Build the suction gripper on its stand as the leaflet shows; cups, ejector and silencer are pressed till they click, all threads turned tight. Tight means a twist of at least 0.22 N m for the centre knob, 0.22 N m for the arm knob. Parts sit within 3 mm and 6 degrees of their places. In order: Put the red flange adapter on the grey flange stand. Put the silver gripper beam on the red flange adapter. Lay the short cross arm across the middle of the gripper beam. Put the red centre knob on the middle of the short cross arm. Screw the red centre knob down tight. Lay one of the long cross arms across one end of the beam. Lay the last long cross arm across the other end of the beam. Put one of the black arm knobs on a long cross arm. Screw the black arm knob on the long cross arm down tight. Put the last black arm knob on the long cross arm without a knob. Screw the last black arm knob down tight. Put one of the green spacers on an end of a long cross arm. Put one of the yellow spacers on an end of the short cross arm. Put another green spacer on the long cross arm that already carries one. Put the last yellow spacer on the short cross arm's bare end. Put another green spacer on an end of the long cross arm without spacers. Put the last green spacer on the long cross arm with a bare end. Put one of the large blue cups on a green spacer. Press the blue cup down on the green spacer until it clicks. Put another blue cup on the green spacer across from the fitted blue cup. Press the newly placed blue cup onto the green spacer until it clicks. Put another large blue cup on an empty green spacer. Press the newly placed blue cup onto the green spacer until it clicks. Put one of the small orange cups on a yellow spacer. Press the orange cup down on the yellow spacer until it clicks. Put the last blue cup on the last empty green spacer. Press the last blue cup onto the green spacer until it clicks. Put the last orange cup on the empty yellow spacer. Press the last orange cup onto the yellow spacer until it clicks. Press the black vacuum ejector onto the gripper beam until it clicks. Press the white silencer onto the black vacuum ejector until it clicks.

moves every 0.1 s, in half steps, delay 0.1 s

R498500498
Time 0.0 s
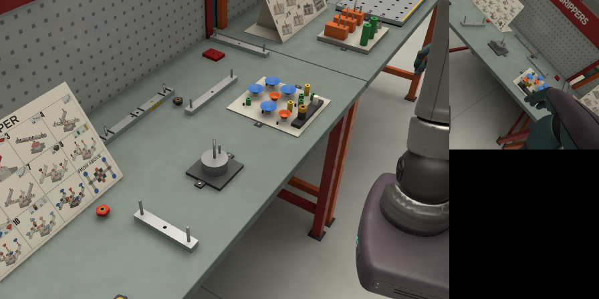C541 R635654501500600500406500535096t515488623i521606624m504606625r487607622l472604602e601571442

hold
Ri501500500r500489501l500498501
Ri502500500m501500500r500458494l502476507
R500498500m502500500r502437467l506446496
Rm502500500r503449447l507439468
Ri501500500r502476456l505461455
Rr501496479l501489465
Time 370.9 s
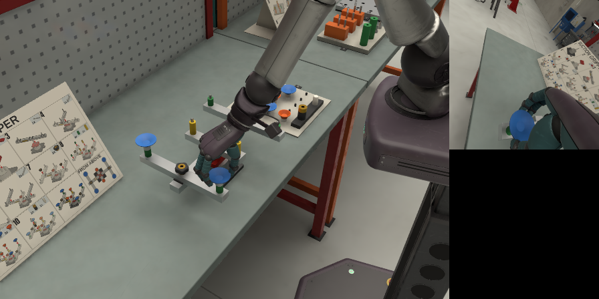C541 R494688444500600500409500459041t515517624i524574625m506572626r491541558l478541552e551555450

Rt500490500i500511500m500514499r500500502l500500501
Rt500489500i500512500m500515499r500500503l500500502
Rt500494500i500508500m500512499r500499503
Rt500499500i500502500m500503500r500500502l501498503
Rt500502500i500499500m500498500r500500502l501498503
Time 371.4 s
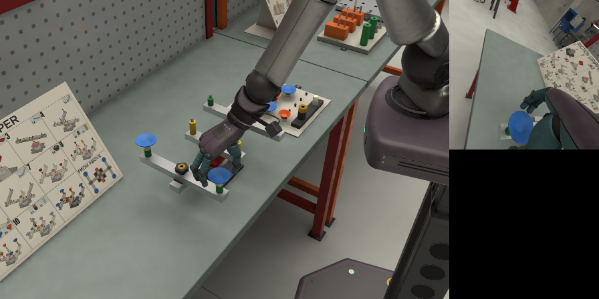C541 R494687444500600500409500459067t515506624i524587625m506588625r491540561l478541555e551555450

Rr500500502
Rr499500502l500500502
Rr499500502l500500502
hold
Rr500500502
hold
R504484502
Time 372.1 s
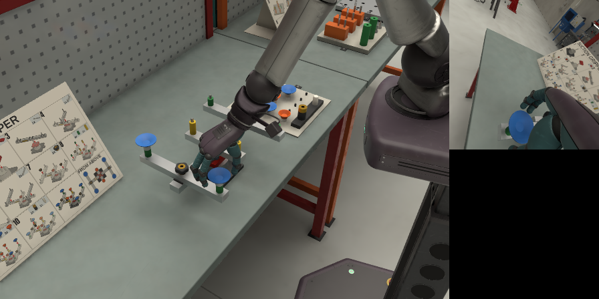C541 R494687444500600500409500459063t515507624i524586625m506586625r490540566l479539559e551555450

R504456504r500501500
R512440523500502500500
R526442554500506500500
R539460587500512500500t500499500i500501500m500501500
R549478612500516500500
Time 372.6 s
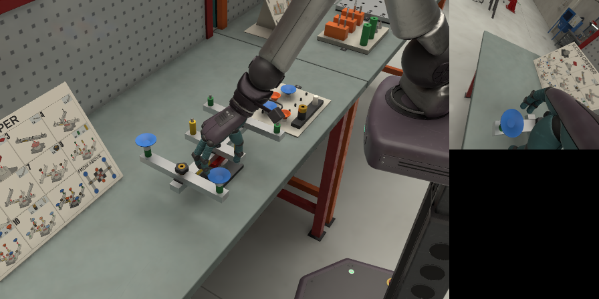C541 R496679449500600500408500461063t515507624i524586625m506586625r490540566l479539559e557549455

R556492627500518500500e519486540
R560500635500518500500m500501500e509494541
R562506635500518500500e501500542
R561510637500518500500e494506548
R561514637500518500500
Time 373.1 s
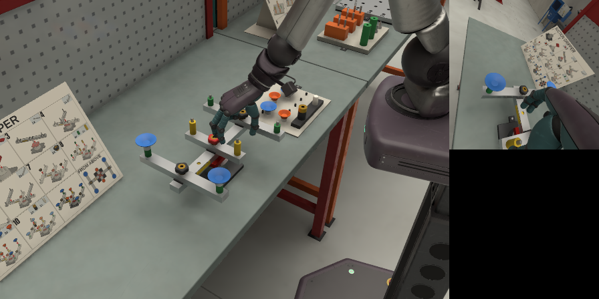C541 R506678474499600500404500472065t515507624i524587625m506587625r490540566l479539559e562546463

R561516637500518500500
R562518635500518500500
R562520635500518500500
R562520635500518500500
R562522635500518500500
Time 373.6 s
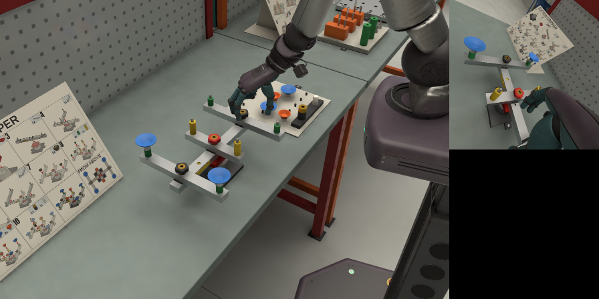C541 R518682500499600500401499484065t515507624i524587625m506587625r490540566l479539559e559549475

R562524635500520500500
R560526635500520500500
R560528633500518498500
R560530633500518498500e482552581
R560532633500518500500
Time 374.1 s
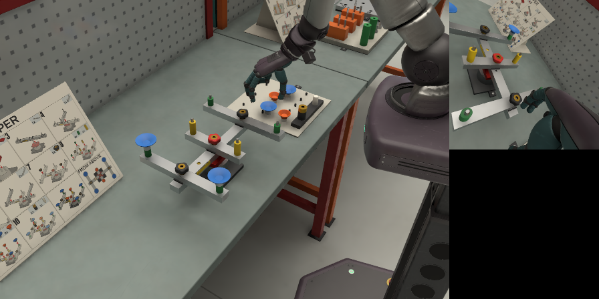C541 R528686524500600500400500495065t515507624i524587625m506587625r490540566l479539559e555556490

R560534633500518500500
R560536631500518500500
R560538631502518500500
R558542629502518500500
R558546629502518500500
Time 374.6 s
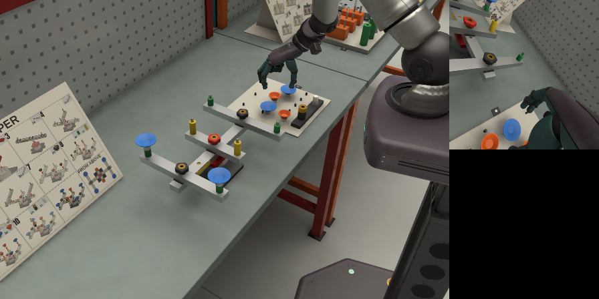C541 R540694553500600499400500509065t515507624i524587625m506587625r490540566l479539559e554568507

R556552627502518500500
R555560623500518500500
R548568604500516500500
R538576579
R524566550502508500500
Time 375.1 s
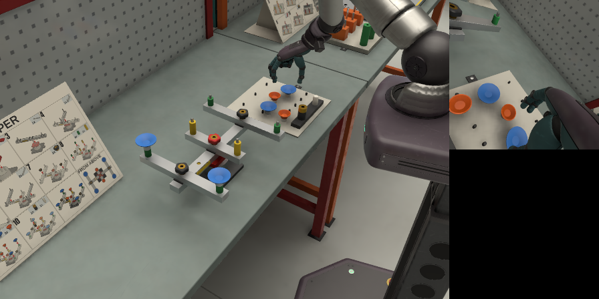C541 R550705577500600499402500520065t515507624i524587625m506587625r490540566l479539559e557583524

R512542525
hold
hold
R502502498
hold
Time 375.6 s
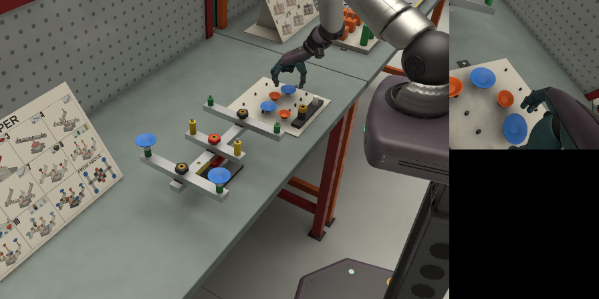C541 R552712582500600500403500523065t515507624i524587625m506587625r490540566l479539559e559591530

hold
R500516498
R500536498
R500548498
R502548498
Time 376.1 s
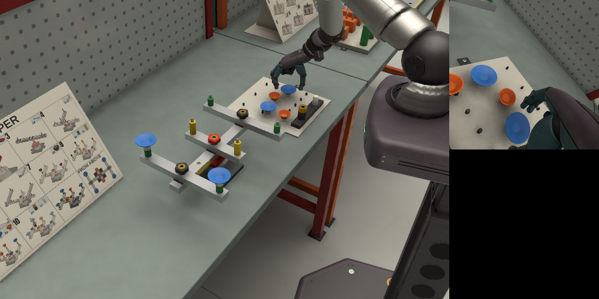C541 R552716582500600500403500523065t515507624i524587625m506587625r490540566l479539559e559593531

R502532498
hold
hold
Rt500505500i500495500m500495500
hold
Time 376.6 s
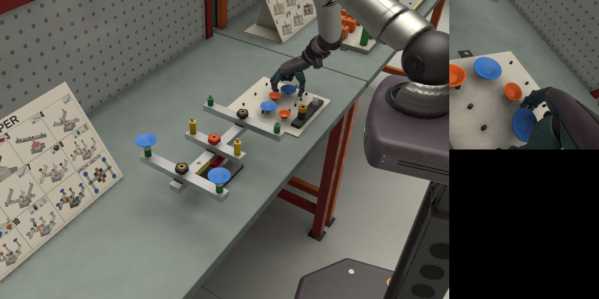C541 R552721582500600500403500523065t515507624i524587625m506587625r490540566l479539559e559598533

Ri500495500m500495500
Rt500504500i500495500m500495500
Rt500504500i500495500m500495500
Rt500504500i500495500m500495500
Rt500504500i500495500m500495500
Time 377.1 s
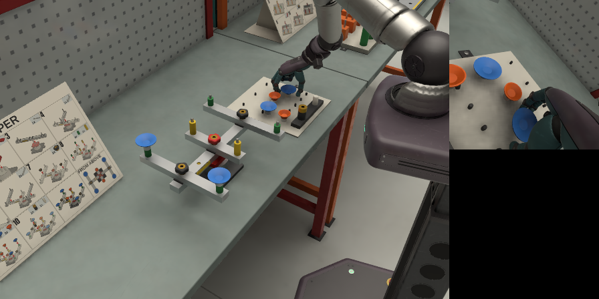C541 R552721582500600500403500523050t515514624i524578625m506579625r490540566l479539559e559598533

Rt500504500i500495500m500495500
Rt500504500i500495500m500495500
Rt500504500i500495500m500495500
Rt500504500i500495500m500495500
Rt500504500i500495500m500495500
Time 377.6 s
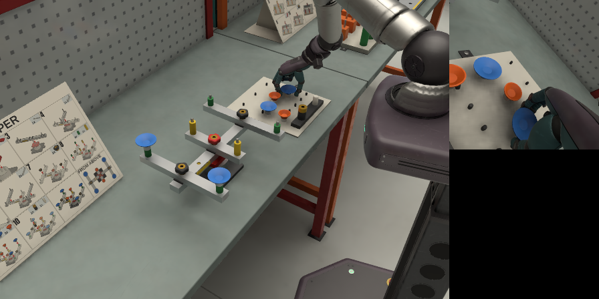C541 R552721582500600500403500523036t515519624i524571626m506571625r490540566l479539559e559598533

Rt500500499i500499500m500495500
Rm500495500
Rm500495500
Rt500500501m500495500
Rt500500501m500495500
